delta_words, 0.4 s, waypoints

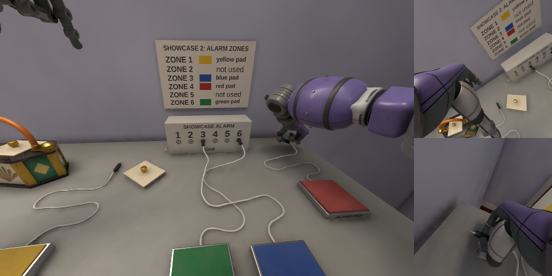R 321 270 496, -5 97 25, 100 3 7, 1, tips 18 35 106, 19 57 108, 7 44 67, -10 41 59. L -229 -45 238, 0 100 0, 5 0 -100, 71, tips 15 12 123, 15 -104 124, 6 -43 75, -10 -40 66. Base. Head -3 26. Camera 295, 0 45 90, 100 0 0

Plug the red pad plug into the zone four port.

R left 65 up 26 near 50 tipnear 1 cw 1 tipleft 5 close 1t501506498i501494497m500501496r500501498 L right 0 open 1t500500500i500498500m500500500r500500500 B500500500
